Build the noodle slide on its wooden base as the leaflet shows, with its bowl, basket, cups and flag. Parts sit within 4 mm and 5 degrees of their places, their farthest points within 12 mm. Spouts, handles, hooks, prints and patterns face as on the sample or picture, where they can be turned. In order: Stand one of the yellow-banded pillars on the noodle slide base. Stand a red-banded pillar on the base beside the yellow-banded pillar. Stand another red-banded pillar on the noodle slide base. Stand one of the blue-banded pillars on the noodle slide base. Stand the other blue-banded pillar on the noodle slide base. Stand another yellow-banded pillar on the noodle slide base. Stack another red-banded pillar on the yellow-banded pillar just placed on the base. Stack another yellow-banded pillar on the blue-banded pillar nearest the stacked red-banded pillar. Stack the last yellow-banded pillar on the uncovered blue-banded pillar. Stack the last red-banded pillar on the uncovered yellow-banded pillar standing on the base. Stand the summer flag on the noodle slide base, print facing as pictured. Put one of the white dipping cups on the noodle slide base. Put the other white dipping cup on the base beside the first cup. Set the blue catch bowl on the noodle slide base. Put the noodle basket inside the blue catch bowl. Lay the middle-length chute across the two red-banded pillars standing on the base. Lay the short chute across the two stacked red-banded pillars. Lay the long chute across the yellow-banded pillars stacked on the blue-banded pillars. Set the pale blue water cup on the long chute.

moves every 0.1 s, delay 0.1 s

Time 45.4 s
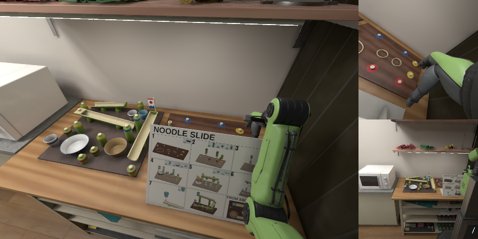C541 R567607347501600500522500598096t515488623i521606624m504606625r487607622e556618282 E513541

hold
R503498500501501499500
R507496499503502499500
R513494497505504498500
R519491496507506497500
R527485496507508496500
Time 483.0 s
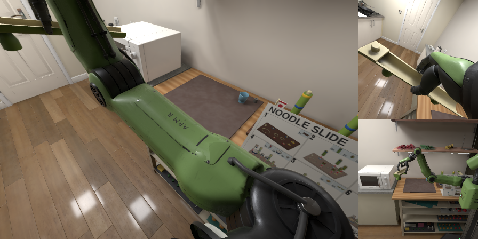C546 R413526360478598502441485580042t516517624i523574626m506574626r490543556e467546317 E460545

B499501421
B499501420
R501499500 B499501420
B499501421
B500501422
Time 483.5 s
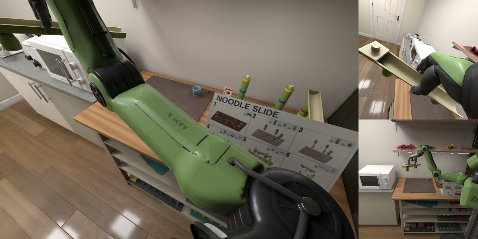C546 R413526360478598502441485580042t516517624i523574626m506574626r490543556e467546317 E460545

B500501425
B499501429
B499501434
R500499498 B500501440
B500501447
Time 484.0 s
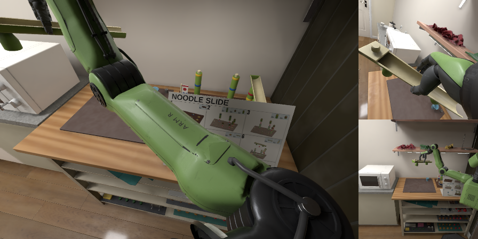C546 R413526359478597502441485580042t516517624i523574626m506574626r490543556e467546317 E460545

Rt500520496i500490498m500490497 B500501453
B500501461
B500501469
R499499499 B500501478
B500501487
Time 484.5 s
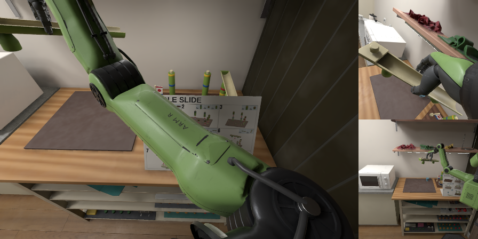C546 R413526359478597502441485580041t515517624i524573626m506574626r490543556e466546316 E460545

R498499499 B500501495
hold
hold
hold
hold
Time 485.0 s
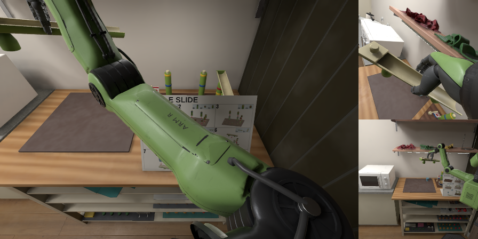C546 R412526359478598502441485580041t515517624i524573626m506574626r490543556e467545316 E460545

R504513503t502519496 B500500500
R508527507
R511537514500501499500
R513541520500503499500
R514542526499504498500
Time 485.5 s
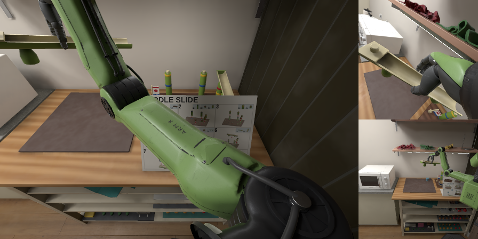C546 R417541365479598502443485581042t515517624i524573626m506574626r490543556e469560319 E460545

R515540531500506498500
R514538534500506499500
R513537536501506499500
R512537537502506499500
R512536537503505499500
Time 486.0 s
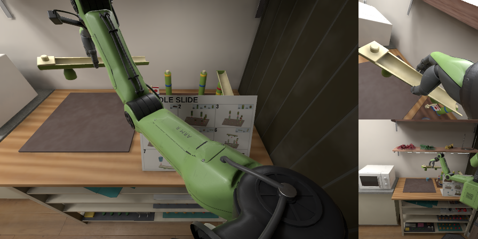C546 R423561382481598505451486586042t515517624i524573626m506574626r490543556e476571324 E460545

R513533539504504499500
R514528541505504498500t502520496
R518521543505503497500
R522514544505502496500
R527505544506502496500
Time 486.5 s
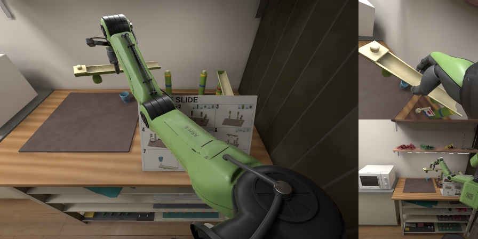C546 R431577405486598513456482588042t515517624i524573626m506574626r490543556e484576329 E460545

R531499542506503496500
R536495539506504497500
R539493536505505498500
R543495531503506499500
R546498527501508499500
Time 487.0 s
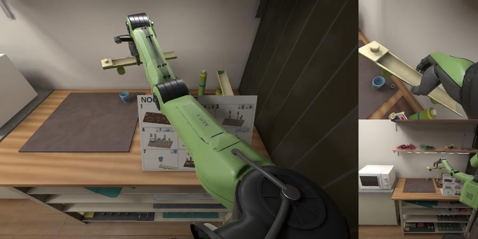C546 R452576429494597523463476590042t515517624i524573626m506574626r490543556e496565337 E460545

R549504522498510501500
R551507517494512502500
R551508513493511501500
R552506510494510500500
R553503508497510499500
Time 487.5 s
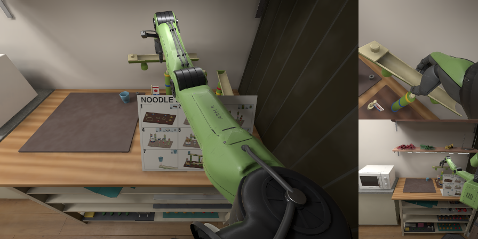C546 R480580438497599515482485597042t515517624i524573626m506574626r490543556e508559342 E460545

R552499506499510499500
R546497501498510500500
R538495495495511502500
R525498491494508501500
R513502491494504500500
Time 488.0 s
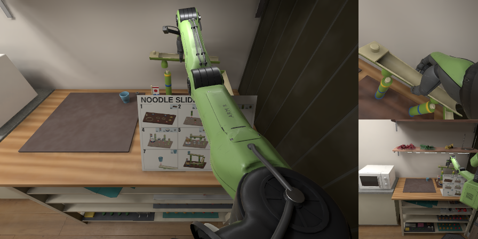C546 R502579438498600509500491600042t516517624i524573626m506574626r490543556e518561344 E460545

R505504494
hold
hold
R500499499500500500500
hold
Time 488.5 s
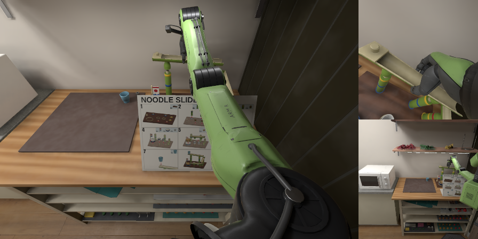C546 R504580437498600505501495600042t516517624i524573626m506574626r490543556e519561344 E460545

hold
R500501500
R501502501499500500500
R501502501498499500500
R500501500
R500503500
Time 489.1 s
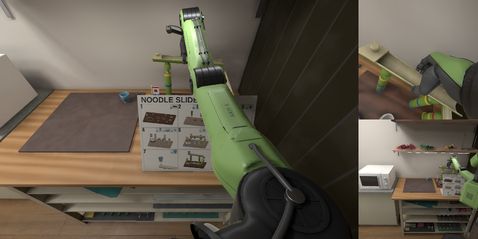C546 R504581437498600504500496600042t516517624i524573626m506574626r490543556e519559344 E460545

R499506500499500500500
R500507500
R500507500499500500500
R500506500
R500506500499500500500
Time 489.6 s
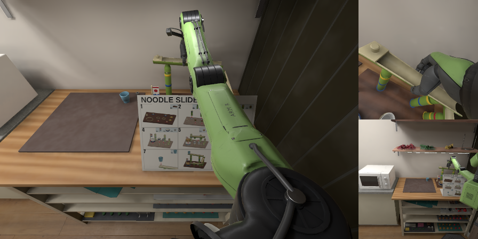C546 R504584437498600502500498600042t516517624i524573626m506574626r490543556e519559344 E460545

R500507500
R499506500499500500500
hold
hold
hold
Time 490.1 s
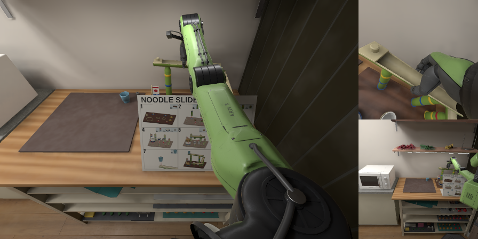C545 R504587438498600501500499600042t516517624i524573626m507574625r490543556e519559344 E460545

R500501500t502515498i499492499m500493498
R500500500t501505500i499497500m500497500
Rt500499500i500501500m500501500
R500499500t500498500i500502500m500502500
R500492500501500500500t500497500i500504500m500503500
R498486499502500501500t500496500i500504500m500504500
R488486499503501502500t500492500i500509500m500509500r500498504
R476491499505502504500t500495500r500499505
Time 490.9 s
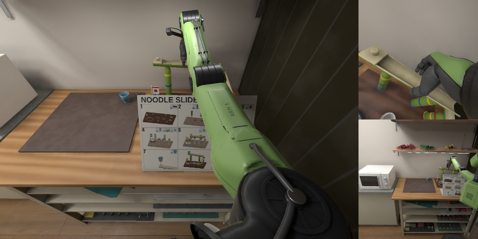C546 R502582437497600503501497600054t516511625i524579626m507579626r490543557e518559344 E460545

R464494499505502506500t500498500r500499505
R456493499505501508500r500499505
R452490499506500509500r500499505
R451489498506500510500r500499504
R450489497506500511500
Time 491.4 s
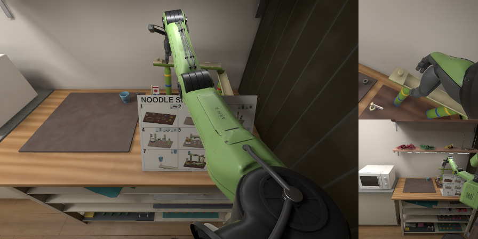C546 R478578437482597514504487599061t515509625i524585626m507585626r490541565e508563342 E460545

R449490496506500511500r500499501
R450493491503500511500
R450497485500500511500
R452500479497500509500
R455501475494500508500
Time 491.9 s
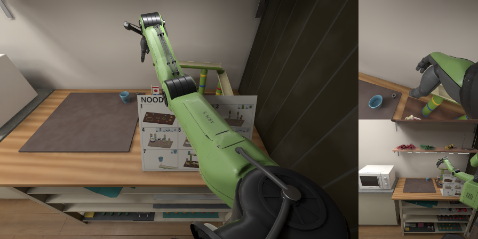C546 R453575431464592517507484598061t515509625i524585626m507585626r490540566e499565338 E460545

R457501471493500508500
R459500468494500508500
R463497464496500508500
R468492461498500509500
R477485460499501510500
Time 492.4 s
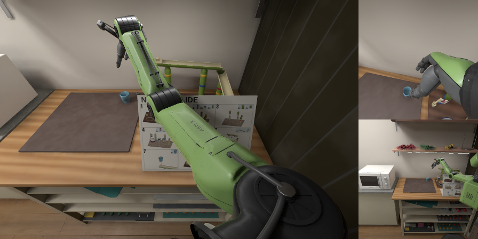C546 R430573411449585509509495599061t515509625i524585626m507585626r490540566e488575331 E460545

R486479459500502511500
R494474459501502511500
R500471458501502511500
R505469458501502510500
R509468459501501509500
